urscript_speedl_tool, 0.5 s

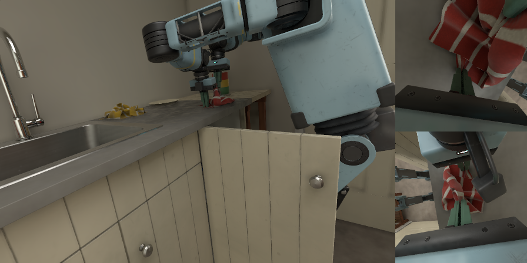R 93 62 1038, -11 97 -22, -88 1 47, 3. L 23 139 963, 5 99 12, 87 2 -49, 2. Base. Camera 1064, -3 26 96, 99 12 0

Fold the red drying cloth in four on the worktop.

speedl(in_tool([0.000, 0.000, 0.000, 0.00, 0.00, 0.00]), a=5) # right
rq_move(244) # right
speedl(in_tool([0.000, 0.002, -0.030, 0.01, 0.00, -0.08]), a=5) # left
rq_move(253) # left
set_base([0.000, 0.000, 0.000])
